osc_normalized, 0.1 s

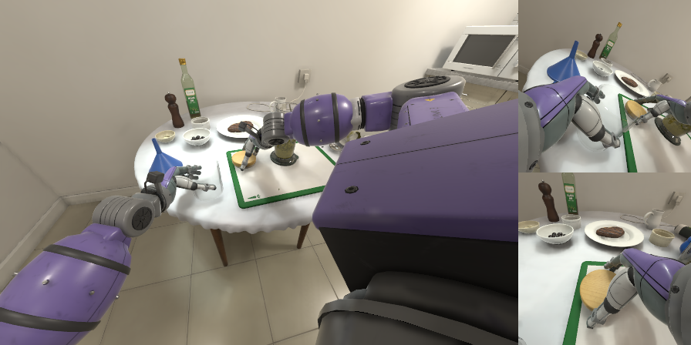R 500 -496 789, 40 23 -89, 49 -87 0, 96, tips 15 -12 123, 24 106 124, 6 106 125, -10 40 66. L 514 -313 818, -31 -83 -47, -94 35 0, 85, tips 15 2 125, 21 -101 126, 4 -96 126, -13 -94 122. Camera 173 -72 1157, 41 -66 -64, -85 -53 0

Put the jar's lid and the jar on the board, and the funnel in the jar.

[0.000, 0.000, 0.000, 0.000, 0.000, 0.000, -1.00, 0.000, 0.000, 0.000, 0.000, 0.000, 0.000, 0.000, 0.000, 0.000, 0.000, 0.000, 0.000, 0.000, 0.000, 0.028, 0.000, 0.000, 0.000, -0.47, 0.000, 0.000, 0.000, 0.000, 0.000, 0.000, 0.000, 0.000, 0.000, 0.000, 0.000, 0.000]
